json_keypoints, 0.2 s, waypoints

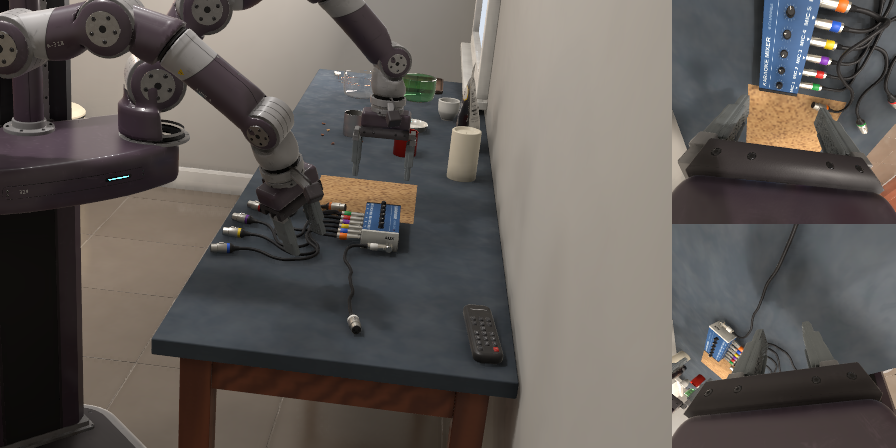R 432 265 100, -3 40 -92, 9 -91 -40, 50. L 242 600 108, 0 0 -100, -70 -71 -1, 92. Camera 1598 -658 701, -71 60 -36, 62 78 8
{"right": {"points": [435.5, 216.9, 209.8, 429.1, 296.8, 113.9, 435.4, 233.3, 85.9]}, "left": {"points": [241.6, 599.6, 227.7, 203.1, 559.9, 107.4, 281.4, 639.8, 108.0]}}

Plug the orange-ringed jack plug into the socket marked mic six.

{"right": {"points": [435.3, 217.1, 209.8, 428.9, 297.1, 113.9, 435.2, 233.5, 85.9]}, "left": {"points": [235.5, 601.3, 239.0, 196.4, 561.0, 119.1, 274.7, 640.9, 118.9]}}
